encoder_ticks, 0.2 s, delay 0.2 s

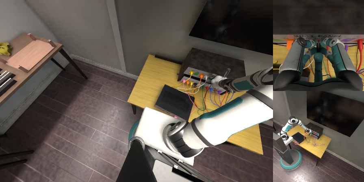R joints 32 32 115 99 21 20, 628 -247 955, 66 0 -75, -61 -59 -53, 21, tips 0 -22 147, 21 -7 147, 7 10 144, 12 -17 93, -11 -3 143. Torso joints 714. Base. Camera -3 208 1637, 39 16 -91, 37 -93 0
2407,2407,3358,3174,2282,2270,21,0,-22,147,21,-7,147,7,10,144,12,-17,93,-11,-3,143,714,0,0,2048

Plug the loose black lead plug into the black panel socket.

2418,2392,3384,3198,2291,2236,6,0,-22,147,21,-7,147,-3,-2,134,12,-17,94,4,3,134,714,0,0,2048
